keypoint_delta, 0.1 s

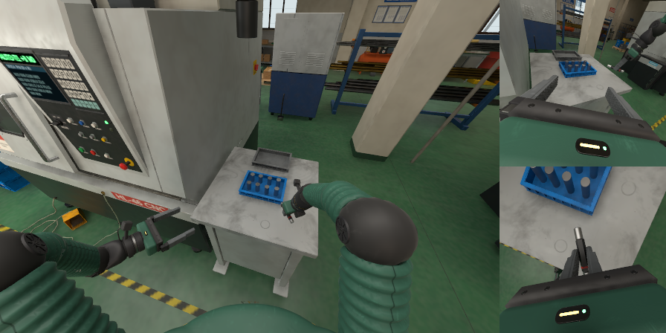R 179 690 433, -10 94 32, 95 0 31, 19. L -257 595 336, 70 28 65, 67 2 -74, 110. Base. Head 0 42. Camera 827, 0 68 74, 100 0 0

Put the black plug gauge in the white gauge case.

R489471458518502497482502487 L500500500 B500500500
